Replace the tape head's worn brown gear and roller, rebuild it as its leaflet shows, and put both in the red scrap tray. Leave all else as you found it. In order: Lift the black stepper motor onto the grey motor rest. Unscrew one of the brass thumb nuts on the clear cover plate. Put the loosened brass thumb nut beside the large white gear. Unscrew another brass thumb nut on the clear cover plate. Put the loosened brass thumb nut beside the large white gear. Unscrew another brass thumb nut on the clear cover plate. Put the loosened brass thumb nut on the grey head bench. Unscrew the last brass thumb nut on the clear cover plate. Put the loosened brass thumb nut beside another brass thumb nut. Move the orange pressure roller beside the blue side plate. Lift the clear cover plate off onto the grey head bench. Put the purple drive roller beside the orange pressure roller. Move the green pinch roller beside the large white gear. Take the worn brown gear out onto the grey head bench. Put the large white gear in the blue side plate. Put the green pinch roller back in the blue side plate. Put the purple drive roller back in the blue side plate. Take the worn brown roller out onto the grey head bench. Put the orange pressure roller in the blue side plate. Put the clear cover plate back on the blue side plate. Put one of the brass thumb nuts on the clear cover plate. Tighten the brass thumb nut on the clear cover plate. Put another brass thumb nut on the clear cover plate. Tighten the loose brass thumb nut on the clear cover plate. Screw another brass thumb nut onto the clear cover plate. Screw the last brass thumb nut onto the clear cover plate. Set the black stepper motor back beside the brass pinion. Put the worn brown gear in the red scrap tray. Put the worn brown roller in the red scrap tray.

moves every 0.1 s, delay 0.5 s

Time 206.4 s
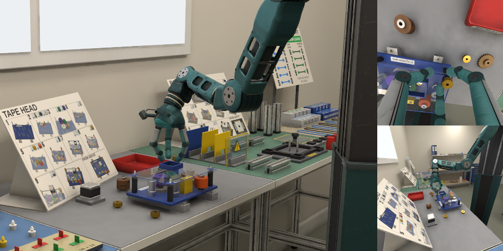C511 R483610717500600500582500558033t500476652i521512652m477513653e533556672

Ri492495498
Ri493496498
hold
Ri494497498
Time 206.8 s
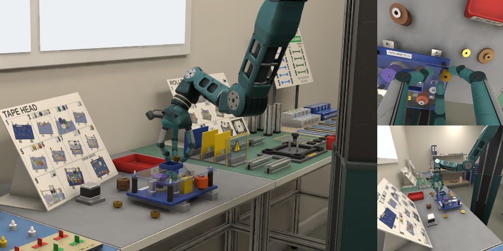C511 R490611716500600500582500558035t500476652i526515654m480512652e537559669

R500500503
R502500510
R500500516
R493500517i501500500
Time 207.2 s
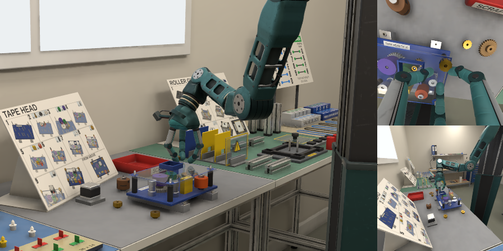C511 R494611714500600500582500557033t500476652i523513653m479512652e540560666

R490500518i503502501
R493499523
R495500522t500505499
R491501512t500508498
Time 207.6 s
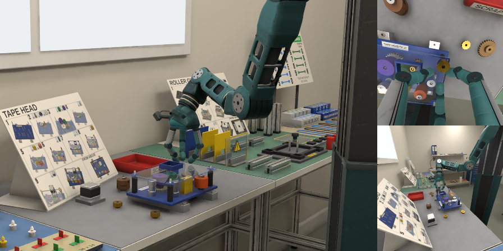C511 R494611716500600500582500558029t500476652i518511651m479512652e539560668

R488501498t500508498
R489499486t500502499
R489499481t500499500
R484500480
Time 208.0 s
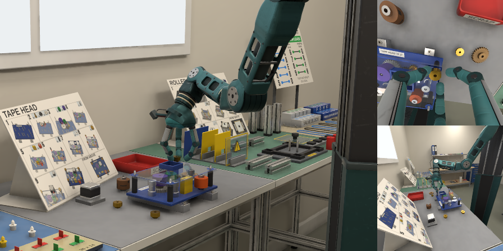C511 R491611722500600499581500558035t500469654i520511652m479512652e536556675

R484500484
R496500487m507496498
R510501491m507496498
R518501497m502499499
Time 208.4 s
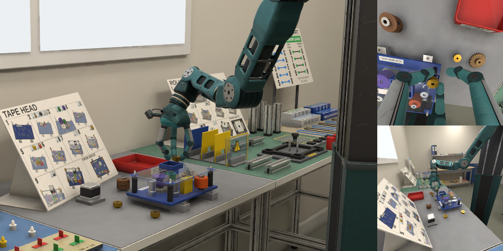C511 R487611724500600500582500558031t500478652i520512652m478513653e534555676

R521500499
R524500494i499499500m499501501
R521501493
R514501503i493496498
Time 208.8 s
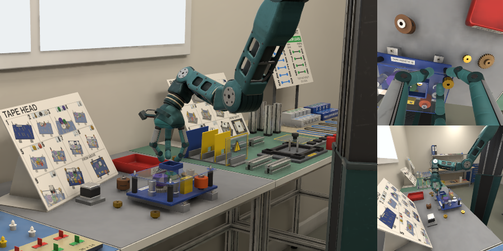C511 R483611716500600500582500558032t500476652i520512652m478513653e533557671

R504500513i493496498
R493500517i498499499
R489501518
R492500524
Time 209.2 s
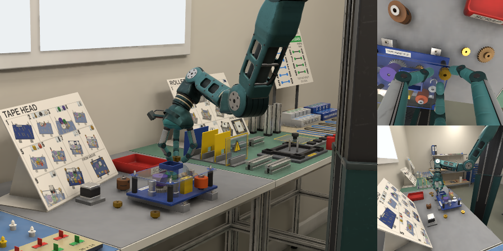C511 R491611716500600501582500558036t500476652i527516654m480512652e538559668

R495500522
R491500512t500507498
R488500498t500507498
R489500486t500502500
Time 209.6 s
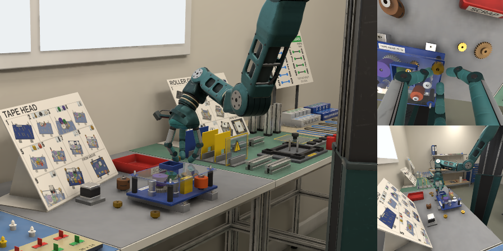C511 R494611718500600499582500558032t500475652i520512652m479512653e538558671

R489499481
R484500481t500499500m501499499
R484500484t500499500m505497498
R496501486m507496497
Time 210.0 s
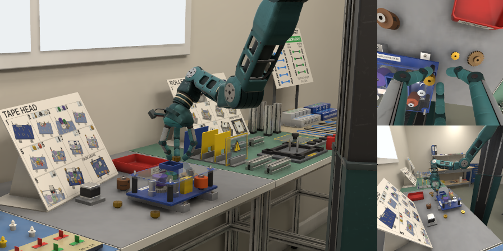C511 R489611725500600500582500558032t500475653i521512652m479512653e534554677

R509501491m507496497
R518500498m502499499
R521499500m499500500
R524501494i499499500m499501501
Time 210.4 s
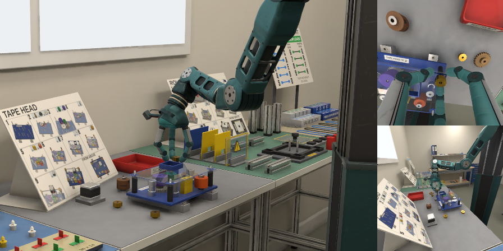C511 R485611719500600500582500558035t500477652i521512652m473515654e533556673

R521501493
R514501503i493496498
R504500513i492496497
R493500517i498499499
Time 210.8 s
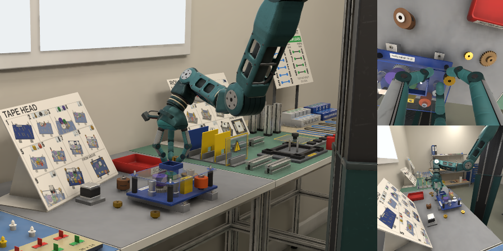C511 R486611716500600500582500558032t500476652i522513653m480511651e536558670

R489500518
R492500524
R494500523
R490500513t500508498
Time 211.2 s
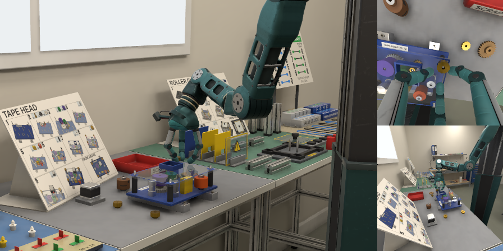C511 R494611716500600500582500558033t500476652i523513653m479512652e539560668

R488500498t500508498
R489499486t500502499
R490499481t500499500
R484500480
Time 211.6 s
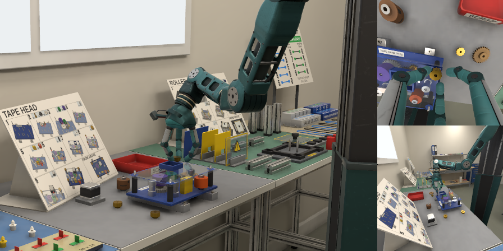C511 R491611722500600499581500558035t500469654i520512652m479512652e536556675

R484501483
R495501486m508496498
R509501491m507496498
R518500497m502499499
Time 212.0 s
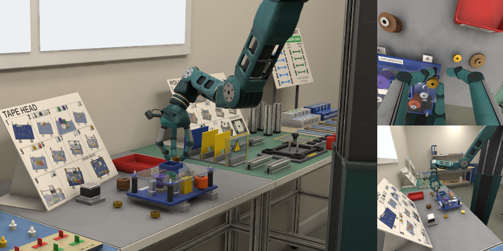C511 R487611724500600500582500557031t500478652i520512652m478513653e534554676

R521500500
R525501494m499501500
R524501493i496498499
R516501500i493496498
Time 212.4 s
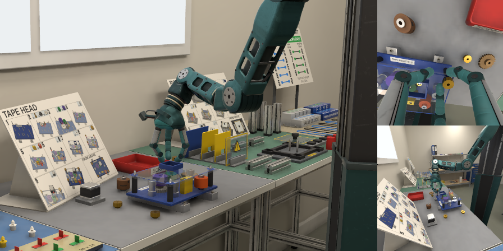C511 R484611716500600500582500558032t500476652i520512652m478513653e534557671

R502500509i492496498
R486500512i498499499
R480501510
R487501506i501501500
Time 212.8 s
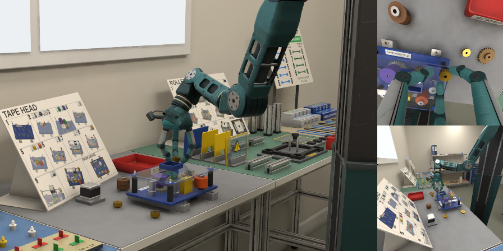C511 R490611716499600501581500558036t500476652i527516654m480512652e538559668

hold
hold
hold
hold
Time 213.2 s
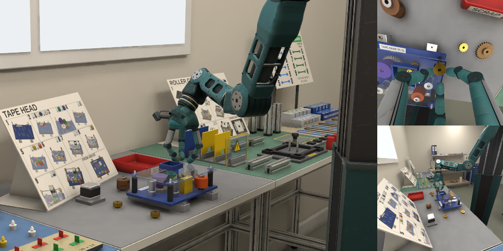C511 R492611718500600500582500558030t500476652i520512652m479512652e538558670

Rt500504500i497498500m503498500
R500500500t500510500i492495500m508495500
Rt500508500i493496500m507496500
Rt500503499i495497498m505497498
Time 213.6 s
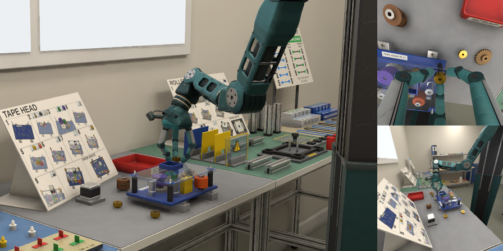C511 R489612719500600500582500558031t500476652i521512652m479512652e536557672

Rt500507495i491495494m510494493
Rt500509495i489494493m512493493
R500500500500505500500t500507496i491495495m509495495
R500499500500516500500
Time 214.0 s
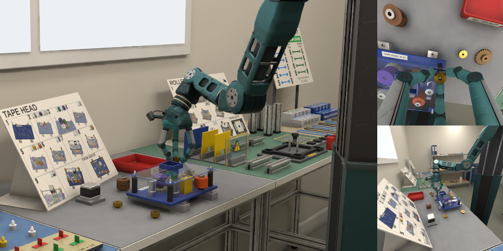C511 R489612719500600500582500558024t500480652i518510652m482510652e536557672

R500499500500526500500
R500499500500529500500i491494495m510494495
R500499500501524500500t500509496i489493494m511493494
R500499500501513501500t500510495i487492493m511493494
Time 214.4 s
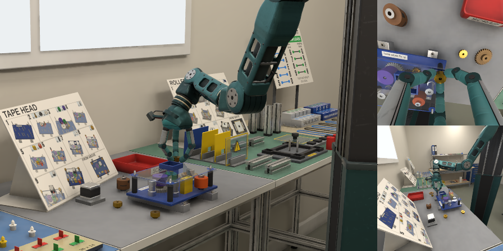C511 R489612719500600500582500558020t500482652i516509651m484509651e536557672

Rt500511495m512493494
Ri486492493m511493494
hold
Rt500506497i492495496m506496497
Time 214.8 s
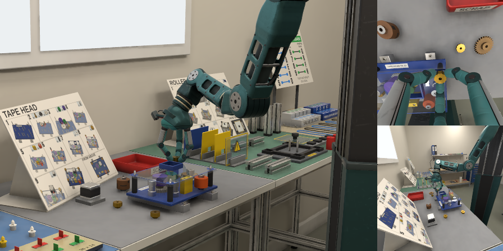C511 R489612719500600499595500530020t500482651i516509651m485509651e538559668

Rt500501500i499500500m501500500
Rt500499500i501500500m499500500
Rt500499500i501501500m499501500
Rt500498499i502501499m499501499
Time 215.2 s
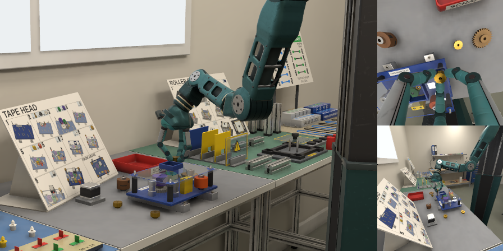C511 R489612719500600500598500519019t500482651i516509651m485508651e539560665

Rm499501499
R500500500
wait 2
Ri500500501m499501501
Rt500498501i501501501m498501501
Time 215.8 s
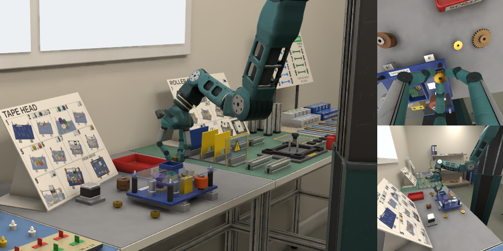C511 R489611719499600500598501519025t500479651i518511651m483510651e539560665

Rm497501501
Rt500498501
R500496500i501501501
R500488500
R500479503
R501475507
R501481515500502499500
R502499524500506499500
R502516531499509500500
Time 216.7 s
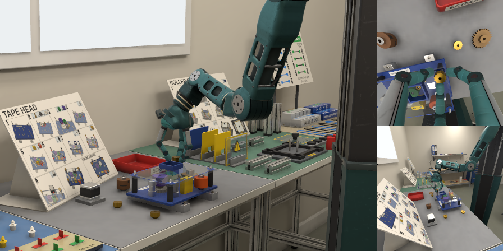C511 R489611719499600500598501519030t500476652i520512652m480512652e539560665

R503527532499509500500
R502530528501507500500
R502530520501505500500
R501528512501503500500
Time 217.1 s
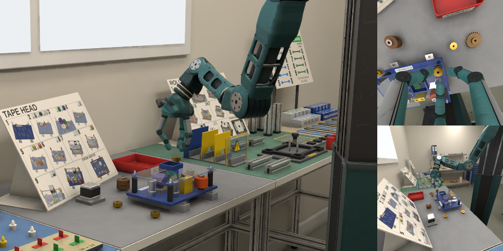C511 R489602722500600501598500518031t500476652i521512653m480512652e538559669

R501525507
R500521504
R500515502
R500509500
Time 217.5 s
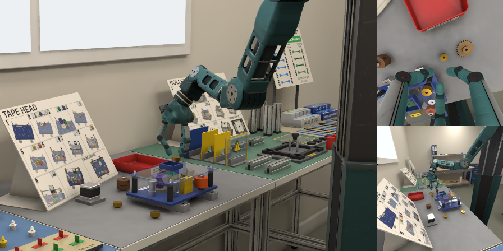C511 R489612735500600499600500507031t500476652i521512653m480512652e536555677

R500504500
hold
hold
hold
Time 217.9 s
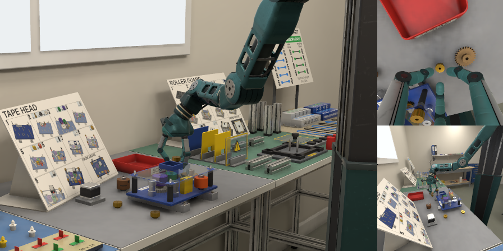C511 R490622739500600500600500504031t500476652i521512653m480512652e535552681

R500506500
R500512500
R499515501
R499513501
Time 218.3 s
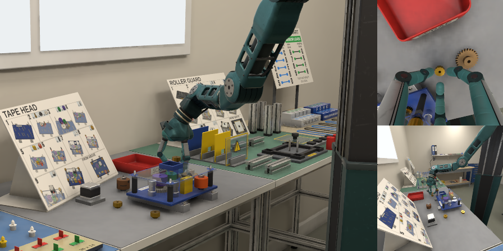C511 R490625739500600500600500504031t500476652i521512653m480512652e534551681

R499510500
R500507499
R500503500
hold
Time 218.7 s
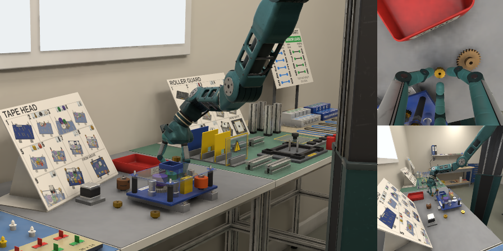C511 R490628739500600500600500504031t500476652i521512653m480512652e534551682

hold
Rt500502501i497498500m501499501
Rt500508501i492495500m506497501
Rt500504500i497498499m503498500
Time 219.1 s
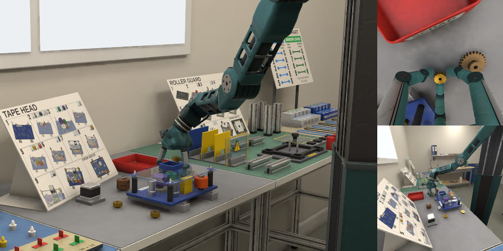C511 R489632739500600500600500504031t500476652i521512653m480512652e533549684

Rt500506498i492496497m507496497
Rt500509495i488493494m512493494
Rt500512494i485491492m515491492
Ri486492493
R500500500t500508496i489494494m512493494
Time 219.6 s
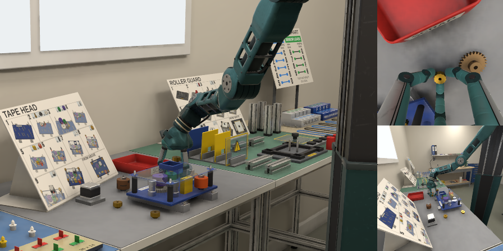C511 R489632739500600500600500504023t500481653i517510653m482510653e533549684

Rt500508497i489494495
hold
hold
R500491500
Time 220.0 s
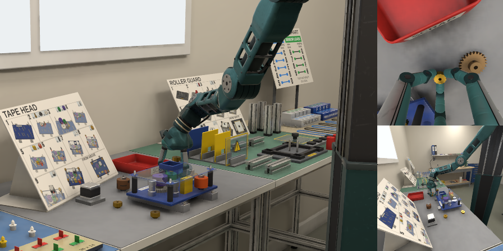C511 R489632739500600500600500504019t500482652i515509652m483510652e533549684

R500481500
R502471498
R504464494
R508461486t500509496i489493494m512492494
R513462478500499500500t500510495i487492493m514491493
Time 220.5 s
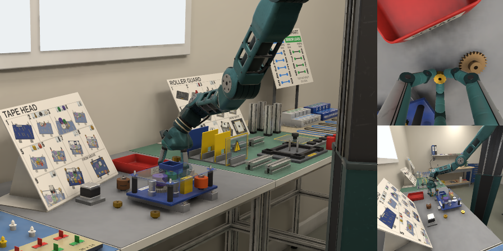C511 R489632739500600500600500504020t500482652i515509652m483510652e533549684

R519467470499498500500t500512495i485491492m516490492
R522471464499497500500t500512494i485491491m516490491
R524474460499496500500m516490491
R524475459m516490491
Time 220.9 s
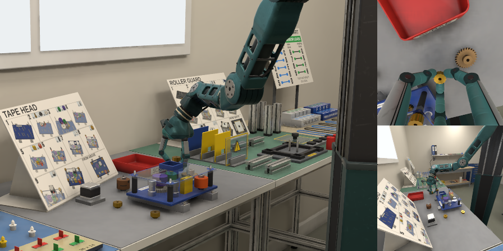C511 R490621738500600500600500504020t500482652i515509652m483510652e535553679

R524476460499497499500
R522478462499497499500
R520485465499497499500
R518495470499497500500
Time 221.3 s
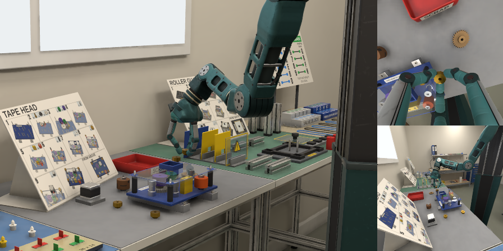C511 R497606727499600501600501506019t500482652i515508652m484510652e542560668

R513509478
R508519486t500510495i488493493m514491492
R504524494t500508497i490494495m511492494
R501523498m511492494
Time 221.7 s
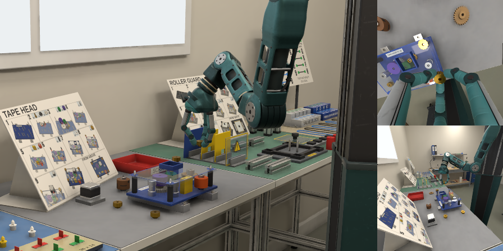C511 R508596711499600501599500511019t500483652i515508652m483510652e548564656

R500518500m511492494
R500512500m511492494
Rm511492494
Rm511492494
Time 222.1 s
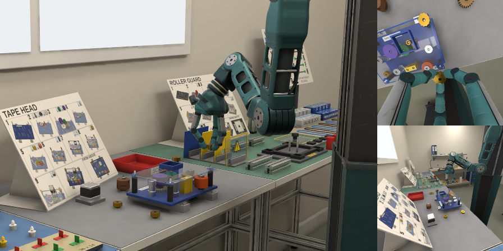C511 R514598702499600500599501513019t500482652i515508652m483510652e552566646

R500500500m511492494
Rm511492494
Rm511492494
Rm511492494
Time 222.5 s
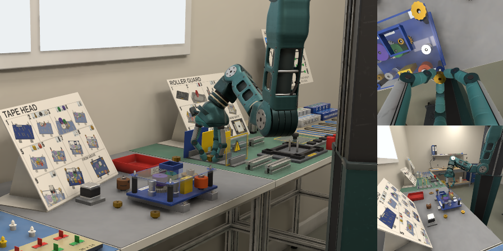C511 R515606701500600500599501513019t500482652i515509652m483510652e553567643

Rm511492494
Rm511492494
Rm511492494
R500503500m511492494
R500506500m511492494
R500508500m511491494
R500507500m511491494
R500507500t500509496m511491494
R500507500m511491494
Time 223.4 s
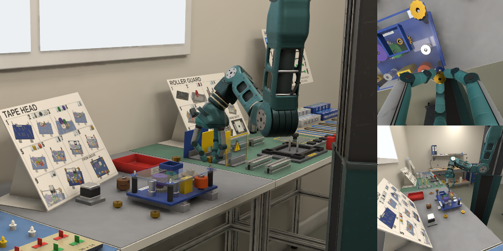C511 R515607701499600500599501513019t500482652i515509652m483510652e553567643

Rm511491494
Ri489493495m512491494
Rt500510495i488492493m513490492
Rt500512494i486491492m515489491
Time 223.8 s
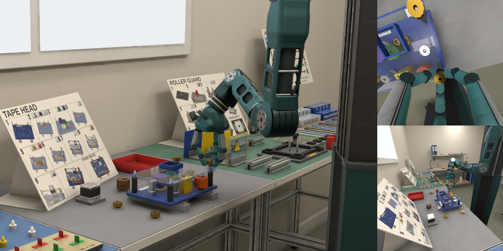C511 R515609701499600500599501513019t500482652i515509652m484510652e553567643

R500500500i485491492m516488491 B500500500
Ri486491492m515488491
Ri486491492m515488491
Ri486491492m515488491
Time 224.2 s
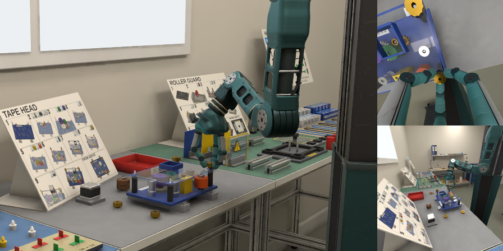C511 R515611701499600500599501514019t500482652i515508652m484509652e553567642

Rt500510495i488492493m513490492
Rt500504498i495497497m506496497
Rt500499500i501500500m499500500
Rt500499500
Rt500499500i501501500m499501500
Rt500498500i502501500m498501500
Rt500496500i503502500m497502500
hold
Ri503502500m499501500
hold
R499500500
R491499500
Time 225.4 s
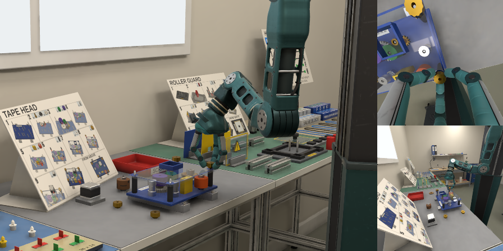C511 R515611701499600500599501513025t500479652i517510652m481511652e553567642

R480498499t500499500
R483498496
R493499493
R507500493500500500500
R515500494
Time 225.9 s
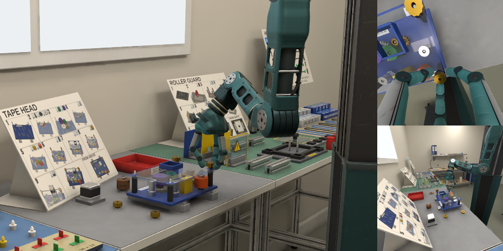C511 R515611701499600500599501513031t500476652i521512652m479512652e553567642

R519501489
R518501482
R516501488i494497499
R513500501i492495498
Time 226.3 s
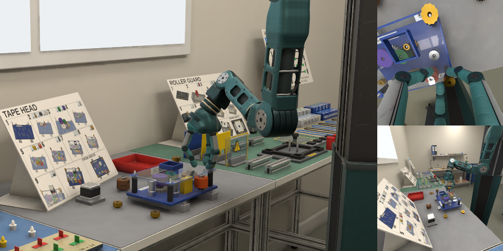C511 R509610699500600500599500513032t500475652i521512652m479512652e553567643

R506500513
R499500520i499499499
R500501522i501500500
R506500525
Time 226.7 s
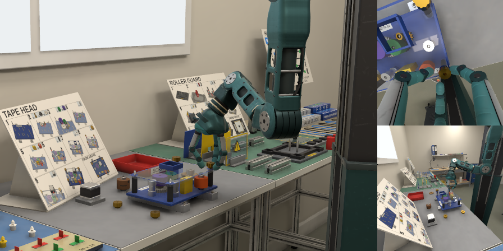C511 R515610696500600501599500514037t500475652i527516654m479512652e555567637

R503500518t500506499
R492500509t500508498
R485500498
R484500490t500500499
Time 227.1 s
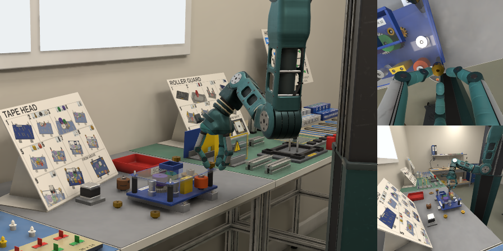C511 R518610699499600500599501514032t500473653i520511652m479512652e554567640

R481500489t500499500
R476500493
R483500493t500499501
R496500488m508496497
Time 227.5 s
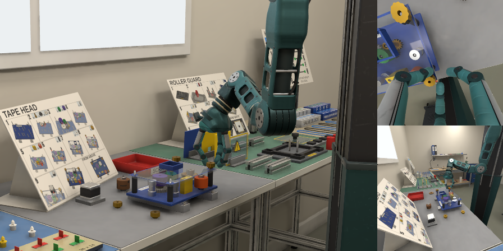C511 R517611706500600500599501514031t500476653i521512652m479512652e553566647

R509501487m505497498
R517500491m501500500
R519500489
R518501482
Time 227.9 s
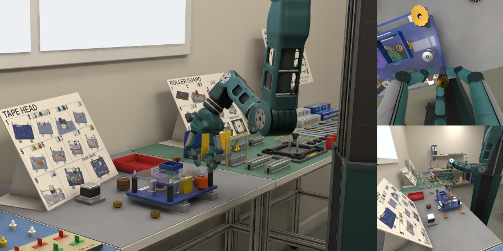C511 R510611702500600500599500514035t500476652i521512652m473515654e552566645

R515501488i494497498
R513500501i492495498
R506500514
R499500520i499499500
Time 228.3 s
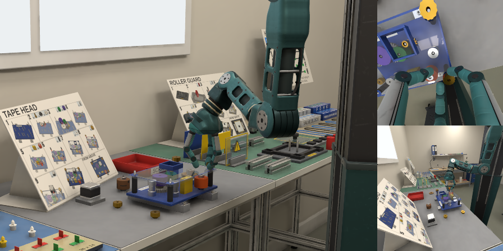C511 R511610699499600501599501514033t500475653i524514653m480511652e554567641

R500500522
R506500525i501501500
R502501519t500506498
R492500510t500508497
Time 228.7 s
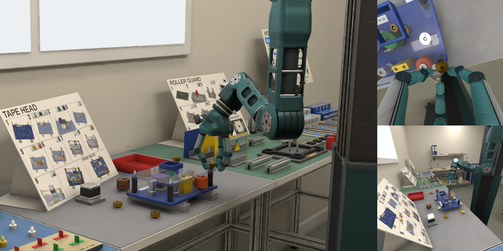C511 R518611696499600500599501514032t500476653i521512652m480512652e555567637

R485500498
R484500489t500501500
R481500488t500499501
R476500493
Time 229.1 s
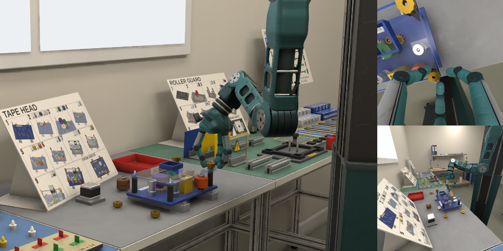C511 R518611704499600500599501514035t500470654i520512652m480512652e553566644

R482500493t500499500
R495500488m508496497
R510501487m505497498
R518500491m501500500
